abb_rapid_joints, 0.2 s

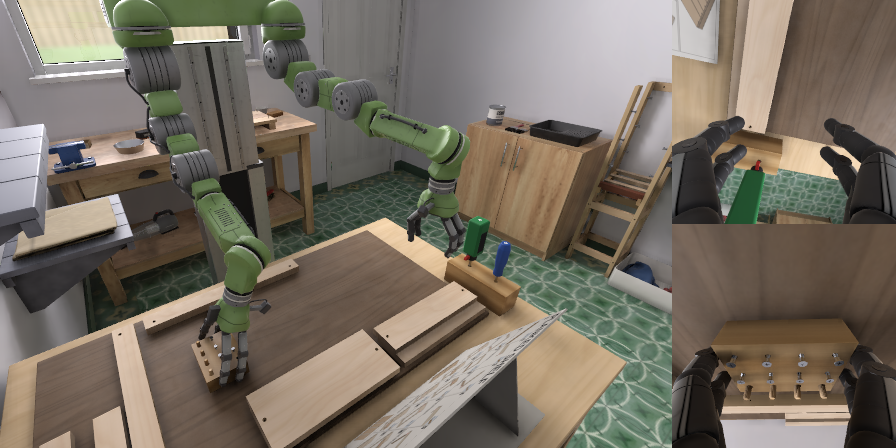R joints -1 19 40 19 4 -95 34, 590 -294 40, 0 -41 -91, 100 0 0, 126, tips 19 -73 147, 18 73 146, -18 73 146, -18 -73 147. L joints 5 66 10 11 32 -104 39, 710 255 198, 0 0 -100, -98 -21 0, 89, tips 18 52 147, 18 -52 147, -18 -52 147, -18 52 147. Torso joints 800. Base. Camera 1173 -372 700, -70 49 -52, 58 82 -1
T_ROB_R: MoveAbsJ [-0.6,18.6,40.1,19.3,4.2,-95.0,34.1], vmax, fine, tool0;
T_ROB_R: g_MoveTo 126.1;
T_ROB_R: Set_thumb [18.5,-73.2,146.6];
T_ROB_R: Set_index [18.4,72.9,146.4];
T_ROB_R: Set_middle [-18.4,73.0,146.5];
T_ROB_R: Set_ring [-18.4,-72.5,146.7];
T_ROB_L: MoveAbsJ [5.1,65.6,9.6,11.0,32.3,-103.7,39.2], vmax, fine, tool0;
T_ROB_L: g_MoveTo 88.5;
T_ROB_L: Set_thumb [18.4,52.4,146.9];
T_ROB_L: Set_index [18.4,-52.1,146.7];
T_ROB_L: Set_middle [-18.4,-52.4,146.8];
T_ROB_L: Set_ring [-18.4,52.2,146.7];
Set_torso [800.2];
Set_base [0.0,0.0,0.0];

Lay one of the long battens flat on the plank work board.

T_ROB_R: MoveAbsJ [-0.5,16.1,44.4,20.3,5.7,-98.1,34.0], vmax, fine, tool0;
T_ROB_R: g_MoveTo 124.5;
T_ROB_R: Set_thumb [18.5,-69.2,146.7];
T_ROB_R: Set_index [18.4,68.4,146.3];
T_ROB_R: Set_middle [-18.4,69.0,146.5];
T_ROB_R: Set_ring [-18.4,-69.0,146.7];
T_ROB_L: MoveAbsJ [5.2,65.2,10.1,10.9,32.4,-103.8,39.2], vmax, fine, tool0;
T_ROB_L: g_MoveTo 89.0;
T_ROB_L: Set_thumb [18.4,52.6,146.9];
T_ROB_L: Set_index [18.4,-52.5,146.7];
T_ROB_L: Set_middle [-18.4,-52.0,146.6];
T_ROB_L: Set_ring [-18.4,52.5,146.7];
Set_base [0.1,0.0,0.0];
